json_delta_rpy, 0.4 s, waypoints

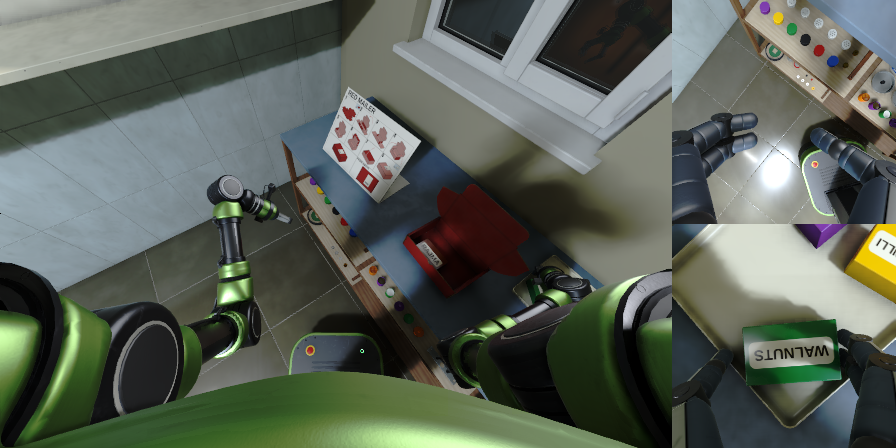R 318 -707 27, -2 -40 -91, -100 7 -1, 112, tips 0 -66 145, 12 63 147, -12 63 147. L 550 217 131, 36 -9 -93, -38 -92 -6, 52, tips 0 36 133, 12 -34 134, -12 -34 134. Base. Camera 100 0 856, 50 0 -87, 1 -100 0

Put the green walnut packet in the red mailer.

{"right": {"position": {"x": -0.6, "y": -0.3, "z": -1.3}, "rotation": {"roll": 0.1, "pitch": 0.4, "yaw": 0.0}, "grip": 0.71, "thumb": {"thumb_x": 0.0, "thumb_y": 10.4, "thumb_z": 1.0}, "index": {"index_x": 0.0, "index_y": -5.0, "index_z": 0.0}, "middle": {"middle_x": 0.0, "middle_y": -5.0, "middle_z": 0.0}}, "left": {"position": {"x": -0.1, "y": -0.2, "z": 0.1}, "thumb": {"thumb_x": 0.0, "thumb_y": -0.1, "thumb_z": -0.2}, "index": {"index_x": 0.0, "index_y": -0.9, "index_z": 0.0}, "middle": {"middle_x": 0.0, "middle_y": -0.3, "middle_z": 0.1}}}
